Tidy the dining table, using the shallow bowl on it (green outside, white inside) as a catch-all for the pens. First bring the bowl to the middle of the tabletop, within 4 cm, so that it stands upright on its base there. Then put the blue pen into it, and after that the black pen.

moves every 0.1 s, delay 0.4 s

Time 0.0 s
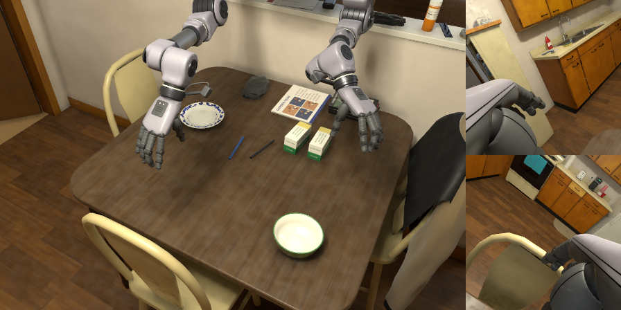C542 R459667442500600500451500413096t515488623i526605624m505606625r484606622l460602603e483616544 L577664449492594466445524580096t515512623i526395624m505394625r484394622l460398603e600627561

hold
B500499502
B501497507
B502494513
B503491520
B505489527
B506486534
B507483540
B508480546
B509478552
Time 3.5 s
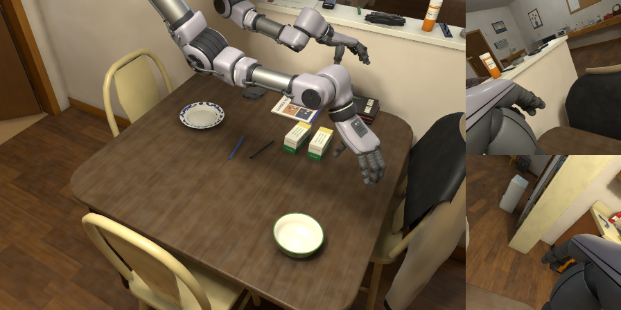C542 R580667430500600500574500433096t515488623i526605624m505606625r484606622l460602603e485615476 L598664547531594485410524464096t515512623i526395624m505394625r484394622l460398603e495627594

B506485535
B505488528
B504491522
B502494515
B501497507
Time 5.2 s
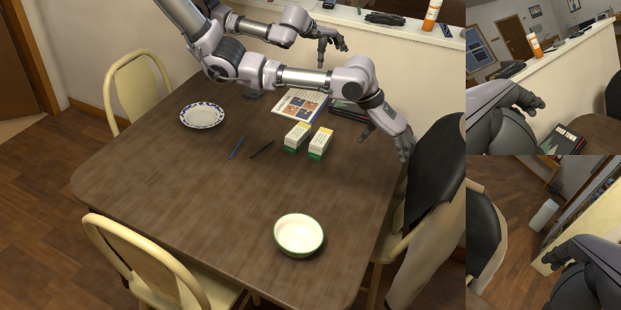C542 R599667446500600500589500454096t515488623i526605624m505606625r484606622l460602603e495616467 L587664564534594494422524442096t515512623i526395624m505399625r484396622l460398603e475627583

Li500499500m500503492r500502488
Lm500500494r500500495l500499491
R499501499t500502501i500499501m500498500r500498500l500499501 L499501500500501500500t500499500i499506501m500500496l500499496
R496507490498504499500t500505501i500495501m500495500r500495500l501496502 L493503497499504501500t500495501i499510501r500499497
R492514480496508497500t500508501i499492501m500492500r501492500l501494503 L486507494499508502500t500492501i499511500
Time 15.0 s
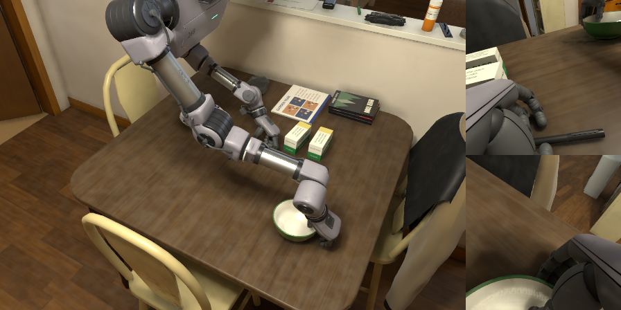C542 R565742437479591537592531477030t515524625i522569625m505569625r487569622l467570610e487665462 L530751537481592465411499546011t516471608i523435610m505456574r489460567l473462560e455661588

Rt500505500i499495500m500495500r500495500l501494500 Li500505500
Rt500505500i499494500m500495500r500494500l501494500 Li500505500
Rt500505500i499494500m500495500r500494500l501494500 Lt499498502i500505500
Rt500505500i499494500m500495500r501494500l501494500 Lt499497502i500505500
Rt500506500i499494500m500495500r501494500l501494500 Lt499496502i500505500
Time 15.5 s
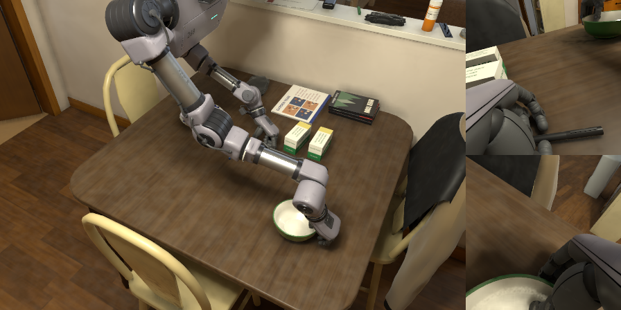C542 R565742438479591537592531477015t515532625i522562626m505562625r488562622l469563610e487665462 L529751537481592465411499546005t517469607i522442610m505456574r489460567l473462560e455661588

Rt500500499i500495500m500494500r500495500 Lt499497500i500503498r500500499l500500499
Rt501509497i500495498m500498499r500495500l501496500 Lt500488495i499510492m500500497r500500497l500500498
Rt503524490i499488494m500496497r500496500l501496500 Lt502481491i499517486l500500497
Rt505536482i499481490m500493495 Lt502479490i499518485m500500497r500500497
Rt506538479i498478489m500491495 Lt502478490i499519485m500500497r500500497l500500498
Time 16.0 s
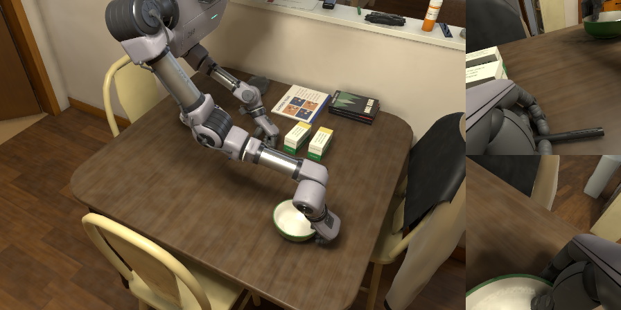C542 R565742438479591537592531477002t514537625i521554626m505554626r489553622l471554610e487665462 L529751537481592465411499546001t517468607i521448610m505456574r489460567l473462560e454661588

R501496497r501493497 L500500498m500500497r500500497l500500498
R501491494t506536480 L500495498m500500497r500500497l500500498
R501486492 L501488498m500500497r500500497l500500498
R501482491r500496498 L501481500t503483492i499517487m500500497l500499498
R500479488 L499476501t502488495i499513491m500500497r500499497l500499498
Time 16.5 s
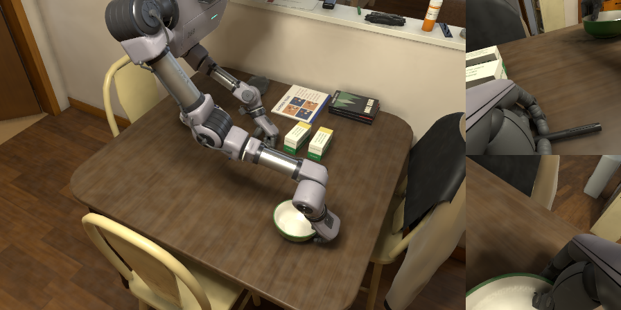C542 R565742438479591537592531477000t514541624i521554626m505553625r489550623l471549610e487665462 L529752538481592465411499546000t517467606i521448609m505456570r489460562l473462556e454661588

R498476484500501500500 L500472500t502492496i499510493m500500497l500499498
R496473479500503500500 L500469499t502490495i499511492l500499498
R493469474501505501500r500495497 L500464499t502491496i499510493m500499498r500499499
R491469470501506501500 L500465499t502490496i499511493r500498499l500499499
R490471469500506501500r500494497 L500469499t503488494i499513491l500499499
